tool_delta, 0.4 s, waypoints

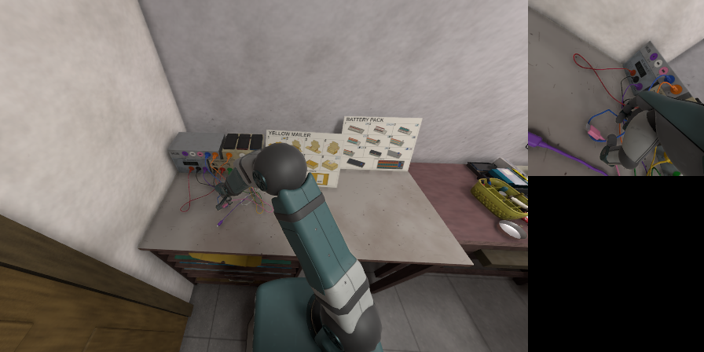R -187 711 500, 6 100 7, -69 -1 73, 15, tips 18 26 106, 18 68 108, 6 44 74. Base. Camera 757, 0 74 68, 100 0 0

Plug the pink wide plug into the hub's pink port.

R469490504499514526494t499503499i500495500m500500500 B500500500
